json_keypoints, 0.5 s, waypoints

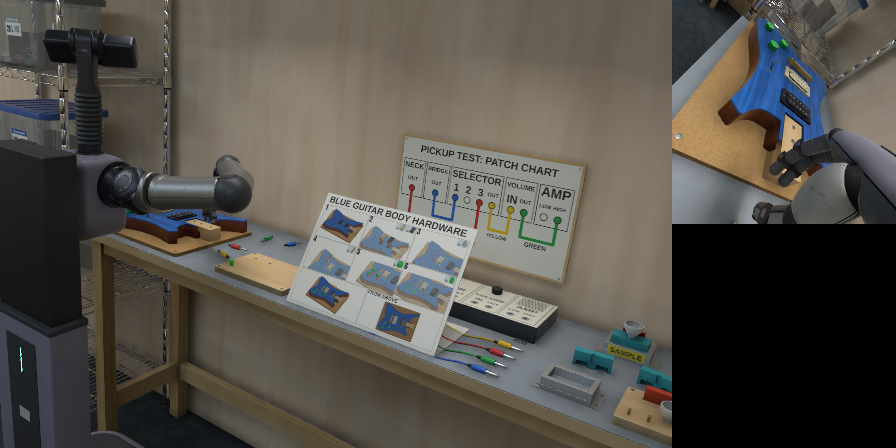R 360 -130 111, 1 0 -100, 42 91 1, 25, tips 12 20 104, 20 58 106, 5 58 105, -8 34 55. Base. Camera -936 -1417 655, 80 52 -28, 56 -82 8
{"arm": {"points": [359.1, -130.2, 231.1, 350.6, -150.2, 111.0, 369.4, -109.2, 111.3], "thumb": [12.3, 20.4, 104.4], "index": [19.8, 58.3, 105.6], "middle": [5.1, 57.8, 105.2], "ring": [-8.3, 33.8, 55.4]}, "base": [0.0, 0.0, 0.000]}

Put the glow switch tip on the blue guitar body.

{"arm": {"points": [305.2, -267.9, 200.1, 295.9, -288.3, 80.1, 315.4, -248.5, 80.0], "thumb": [12.5, 19.8, 104.4], "middle": [4.2, 57.3, 105.5], "ring": [-8.3, 33.9, 55.8]}, "base": [-0.1, 0.2, 0.001]}
